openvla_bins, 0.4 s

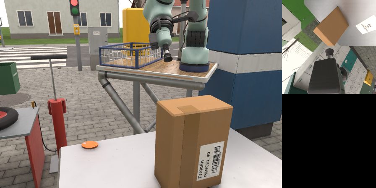R 73 -92 537, 10 89 -44, 24 41 88, 40. Camera 1215, 1 -95 -32

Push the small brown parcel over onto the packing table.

149 155 67 143 123 184 255
